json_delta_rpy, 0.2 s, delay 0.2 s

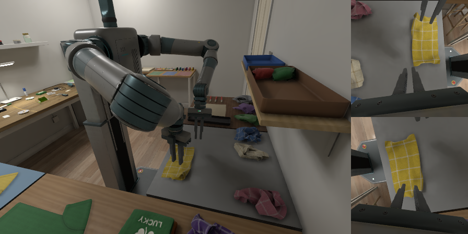R 400 -184 825, 0 0 -100, 95 -31 0, 29. L 468 21 833, 0 -30 -96, -99 -15 4, 16. Camera 591 -768 1377, -27 85 -46, 96 28 -5

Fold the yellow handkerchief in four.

{"right": {"position": {"x": -0.2, "y": -12.6, "z": -0.5}, "rotation": {"roll": -0.2, "pitch": 0.0, "yaw": 5.6}}, "left": {"position": {"x": -6.6, "y": -13.4, "z": -6.7}, "rotation": {"roll": -1.1, "pitch": -0.7, "yaw": -2.7}, "grip": 0.10}}
